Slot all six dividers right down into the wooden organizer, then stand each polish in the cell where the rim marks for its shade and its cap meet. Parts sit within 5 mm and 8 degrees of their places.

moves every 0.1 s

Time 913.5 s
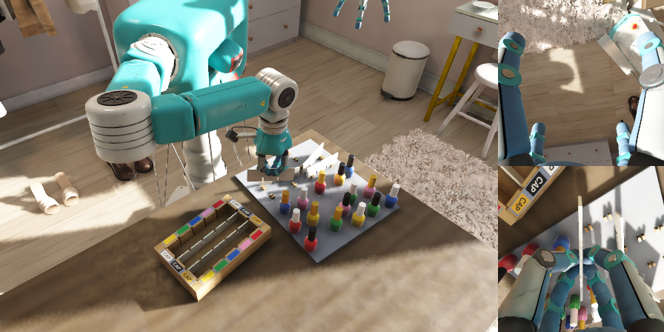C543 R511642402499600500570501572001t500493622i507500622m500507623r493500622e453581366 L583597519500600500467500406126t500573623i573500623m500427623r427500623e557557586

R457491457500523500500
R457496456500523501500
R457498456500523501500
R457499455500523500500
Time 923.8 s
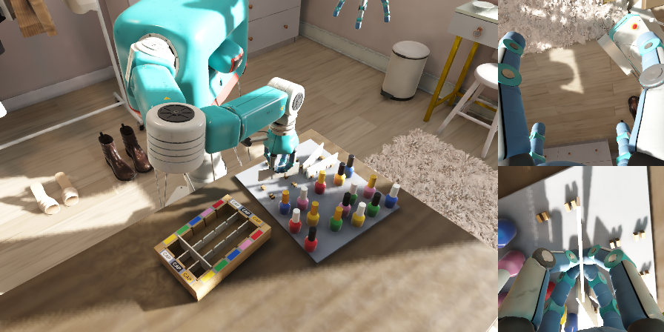C543 R518655420499600499553501585001t500493621i507500622m500508622r493500623e470588369 L583597519500600500467500406126t500573623i573500623m500427623r427500623e557557586

R473477466500521500500
R465485456500525500500
R462493452500526500500
R462497452500526500500
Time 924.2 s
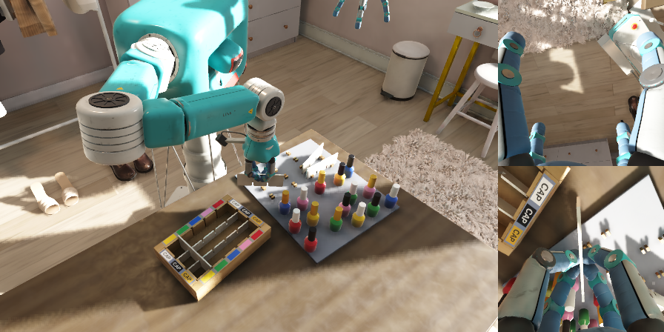C543 R504649403499600499579501562001t500493621i507500622m500508622r493500623e445580366 L583597519500600500467500406126t500573623i573500623m500427623r427500623e557557586

R462498452500526500500
R463499451500526500500
R462499451500527501500
R464500454500525501500
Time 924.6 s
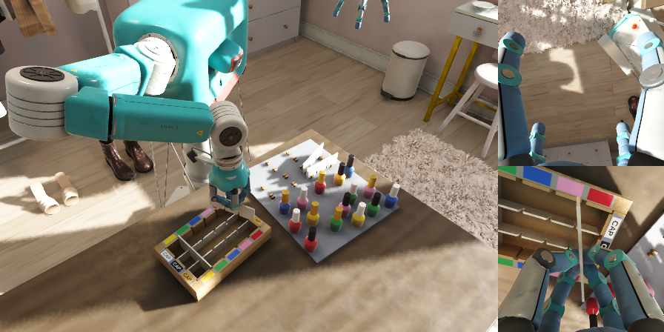C543 R487649382498600500597502526001t500493621i507500622m500508622r493500623e421572372 L583597519500600500467500406126t500573623i573500623m500427623r427500623e557557586

R468502459500522500500
R475505469499517500500e480494510
R486508482499509500500
R494507492500503500500
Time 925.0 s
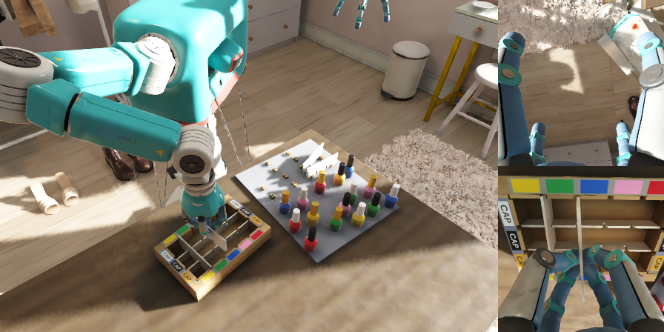C543 R477651369499600500600501501001t500493621i507500622m500508622r493500623e412569377 L583597519500600500467500406126t500573623i573500623m500427623r427500623e557556586

hold
hold
hold
hold
hold
